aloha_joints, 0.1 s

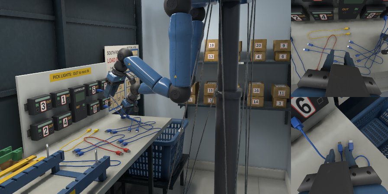R joints -3 1 84 -23 -56 41, 549 -262 39, 51 -30 -81, -50 -87 0, 34. L joints -11 -7 133 2 -96 -3, 453 134 244, 48 -13 -87, -27 -96 0, 34. Torso joints 801. Base. Camera -189 1410 495, 33 -93 -19, -94 -33 -3
[-0.196, -0.123, 2.324, 0.036, -1.680, -0.060, 0.37, -0.054, 0.015, 1.471, -0.401, -0.977, 0.714, 0.36, 0.801, 0.000, 0.000, 0.000]

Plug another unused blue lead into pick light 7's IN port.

[-0.196, -0.123, 2.324, 0.035, -1.680, -0.059, 0.37, -0.003, 0.076, 1.433, -0.265, -1.077, 0.576, 0.36, 0.801, 0.000, 0.000, 0.000]
